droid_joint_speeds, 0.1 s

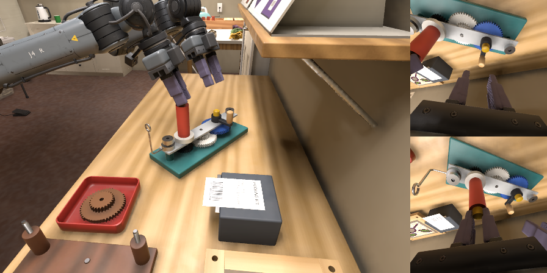R joints 15 2 -53 105 3 -91 29, 421 86 185, 39 17 -91, -39 92 0, 19. L joints -14 0 -3 129 -1 -85 -1, 429 215 197, 50 -5 -87, 8 100 -1, 36. Torso joints 786. Base. Camera 772 -312 409, -49 69 -54, 82 58 0

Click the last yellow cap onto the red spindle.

[0.00, 0.00, -0.01, -0.08, 0.00, 0.08, 0.00, 1.00, 0.00, 0.00, 0.00, 0.00, 0.00, -0.01, 0.00, 0.62, -0.002, 0.000, 0.000, 0.00]
